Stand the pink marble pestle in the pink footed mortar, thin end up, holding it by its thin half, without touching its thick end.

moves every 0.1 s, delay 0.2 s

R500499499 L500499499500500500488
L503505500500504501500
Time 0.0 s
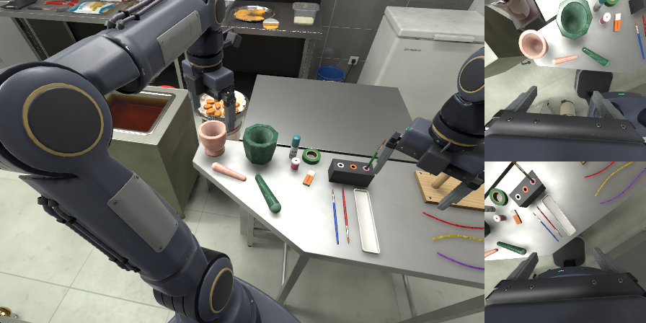C549 R580593318500600500573500432110e579537239 L482589365500600500573500432110e454532292

R500500498 L507514502500511502472
L510522504500518503500
L510526505499524504474
L509528505499528505500
L508527505500529505485
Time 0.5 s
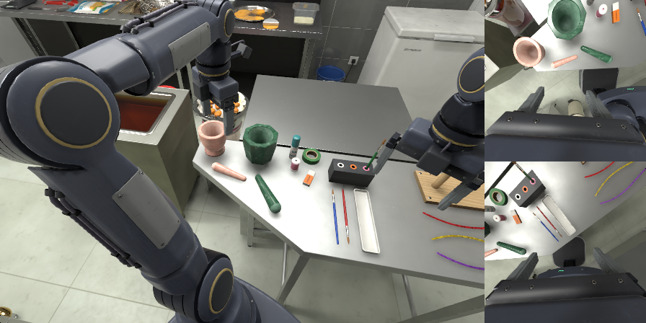C549 R580593318500600500573500432110e579537240 L485597367496600499555502416068e456532296

L507527504500530505500
L507526503499530505485
L506527503499530505500
L506527503500530505500
L506529502500530505500
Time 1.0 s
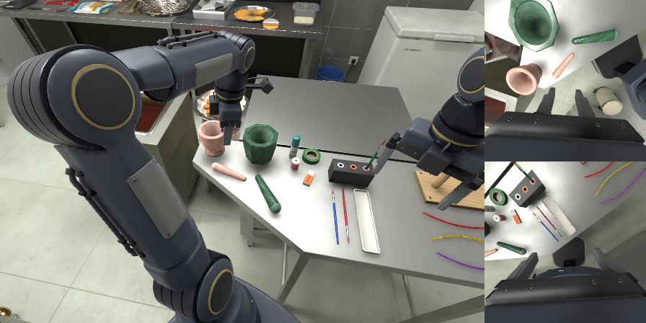C549 R580593318500600500573500432110e579537239 L489612370487599502504503400039e459533303

L506530502499528505500
L506530501499524504500
L505526500500516502500
L503519499500509501500
L501510499500504501500
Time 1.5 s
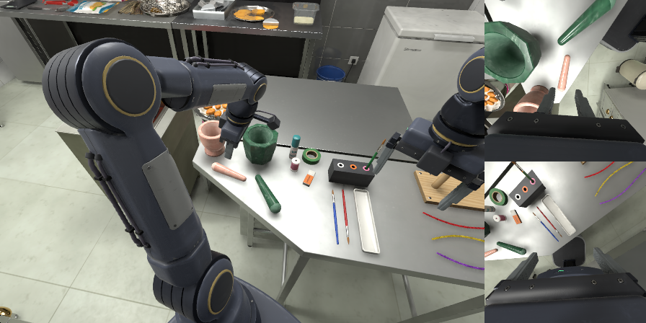C549 R580593318500600500573500432110e579537239 L492627371482598508459500409039e462534309

hold
hold
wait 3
L500498497
hold
hold
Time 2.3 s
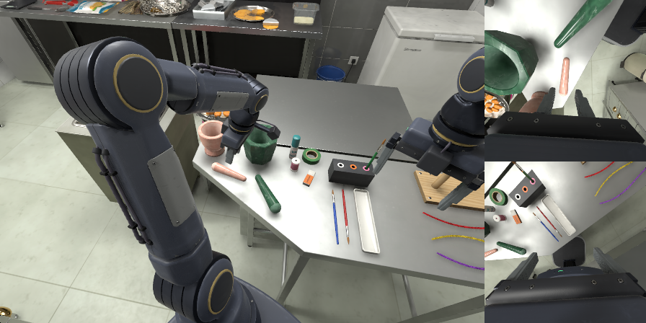C549 R580593318500600500573500432110e579537239 L492630371481598509456500410039e463535310

hold
L501509499
L503519498
L504529497
L505533497
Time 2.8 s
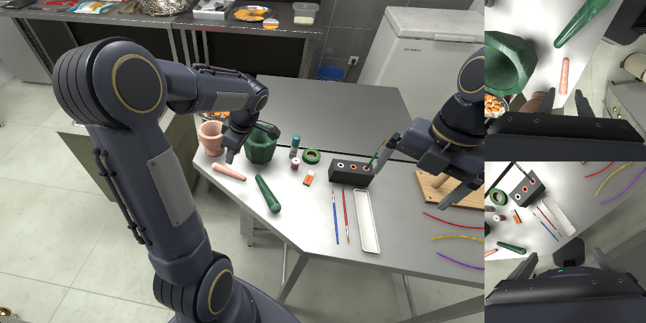C549 R580593318500600500573500432110e579537239 L492633371481598509456500410039e464535312

L504534496
L504529496
L503523497
L503517498501500499500
L502511498
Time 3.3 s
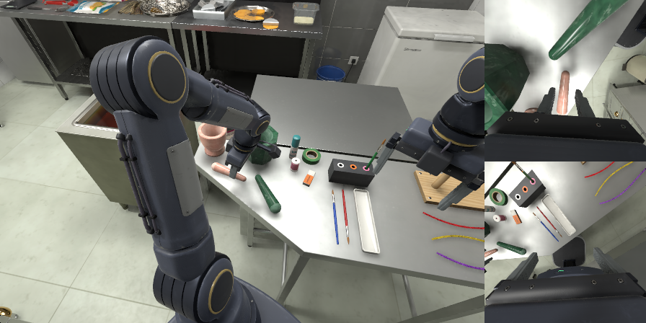C549 R580593318500600500573500432110e579537239 L495649370481598508456499410039e469539321

L501506498501500500461
L500502499
L500500499
hold
hold
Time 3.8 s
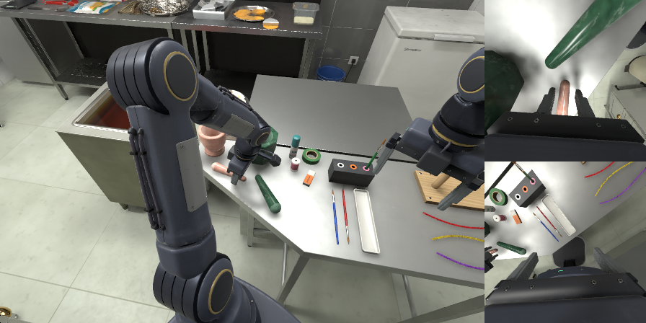C549 R580593318500600500573500432110e579537239 L495654370481598510456500410026e470540323

hold
L500498499
L500493499
L500485499500500499500
L501474500499499495500
L501466502498497491500
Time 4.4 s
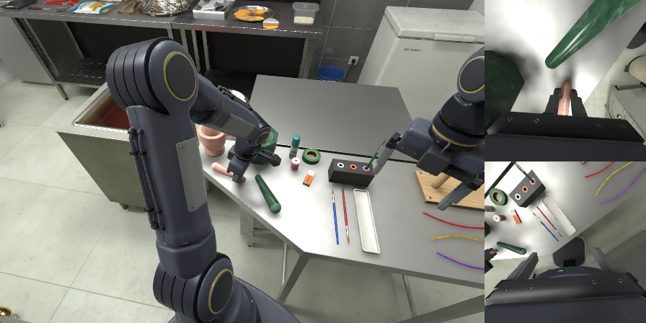C549 R580593318500600500573500432110e579537239 L495652370482598509456500410020e469539321

L501458504497495486500
L501456505496494483500
L500463505496495484500
L500474504497496488500
L500484503499498493500
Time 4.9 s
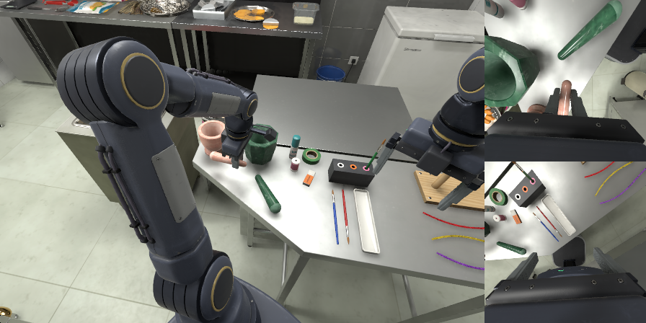C549 R580593318500600500573500432110e579537239 L496633372503600504464505407021e461535309

L500492501500499497500
hold
L499498499
hold
hold
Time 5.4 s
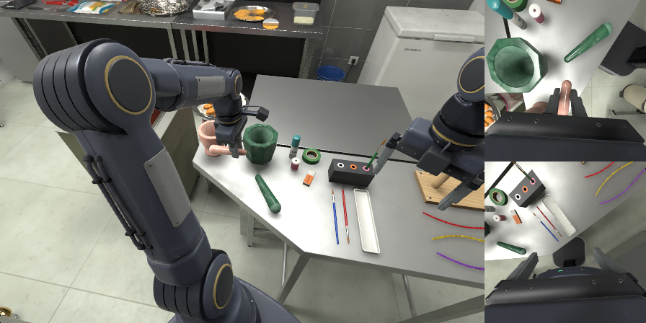C549 R580593318500600500573500432110e579537239 L496628373512599502467506406020e460534308

L500490502499499497500
L499481508498497492500
L497471515497495487500
L495466519496494483500
L494466522496493480500
L492469524496493479500
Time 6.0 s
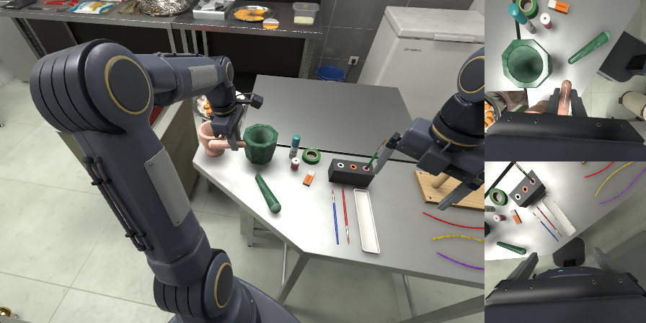C549 R580593318500600500573500432110e579537239 L495619378526597500472507404020e460534308

L491474526495493479500
L490479528495492478500
L489488528495492478500
L487496526496492479500
L487506522496492479500
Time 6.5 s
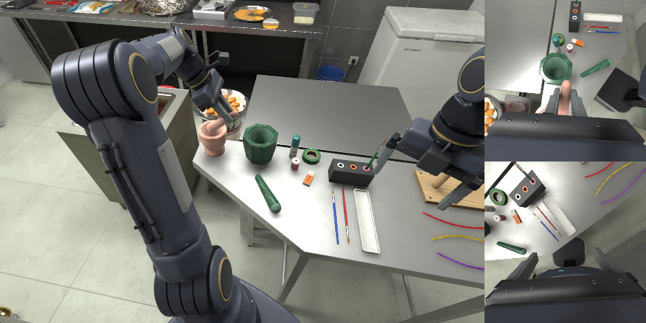C549 R580593318500600500573500432110e579537239 L490606392560580498488506401020e459540319

L487513517495492478500
L488520510495493480500
L489525506496494483500
L494526502498497490500
L498525500
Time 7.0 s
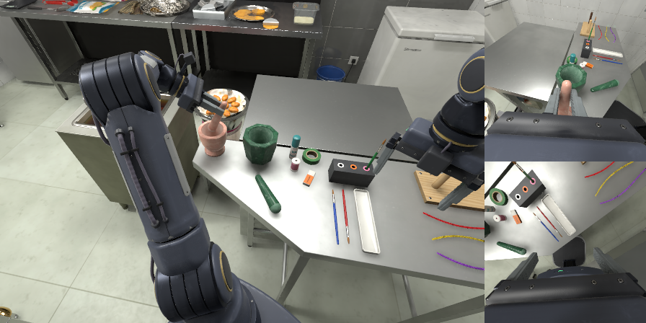C549 R580593318500600500573500432110e579537239 L484612401585552502503499400020e452551332

L501519498
L500516498
L500511498500499502500
L501507499500499503500
L502504499500500504500
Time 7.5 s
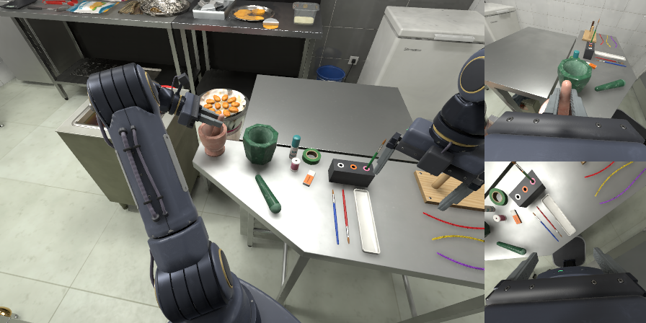C549 R580593317500600500573500432110e579537239 L482624402588547503504498400020e451555336

L502503498500501503500
L502501498500500502500
hold
hold
L500500499500500500514
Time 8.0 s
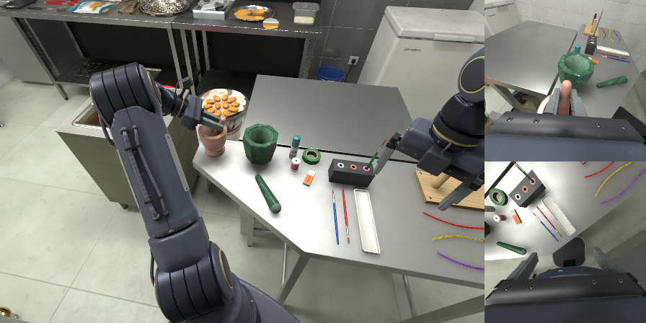C549 R580593318500600500573500432110e579537239 L483626402586552503505498400020e452555336

hold
R500499499
hold
L499497498500500500503
L494494498
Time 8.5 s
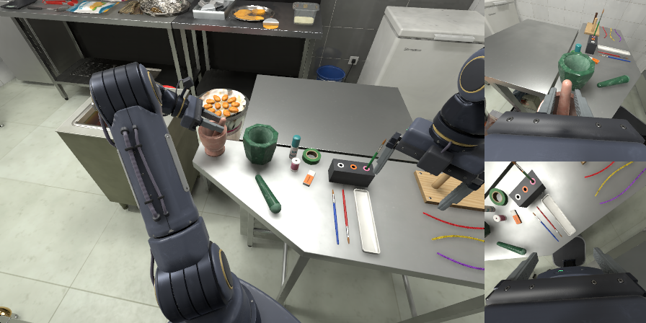C549 R580593318500600500573500432110e579537239 L483626402586552503505498400034e452555336

L486489498500500500511
L476480498
L469472498500500500509
L464465498
L464463497500500500505
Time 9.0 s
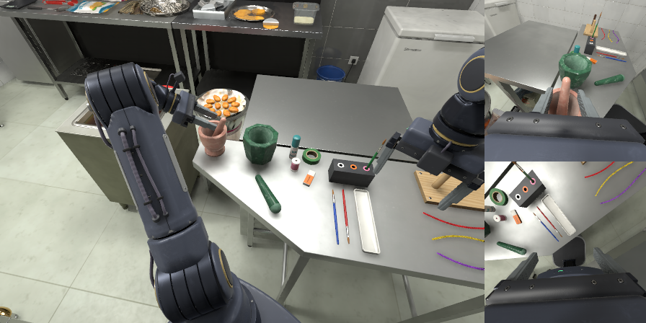C549 R580593318500600500573500432110e579537239 L474619402585552503505498400058e450554334

L467463497
L473468498
L482477498
L489485498
hold
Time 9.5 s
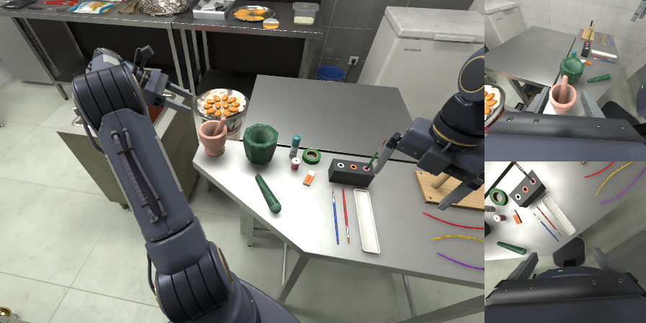C549 R580593318500600500573500432110e579537239 L459603401585552503505498400063e446554332

L499497499
hold
hold
hold
hold
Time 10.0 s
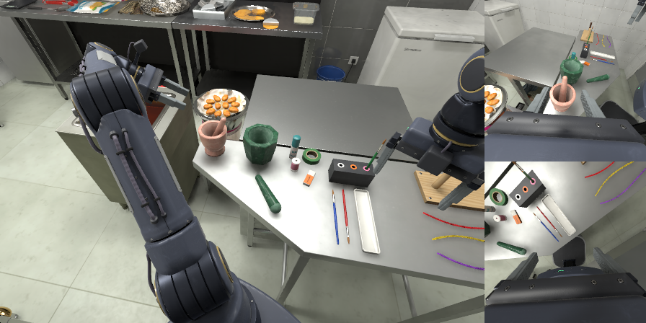C549 R580593318500600500573500432110e579537239 L458601401585552503505498400063e446555333

hold
hold
hold
hold
hold
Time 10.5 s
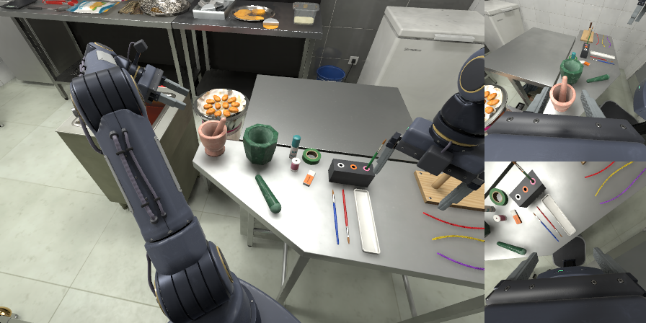C549 R580593318500600500573500432110e579537239 L458601401585552503505498400063e446555333

done
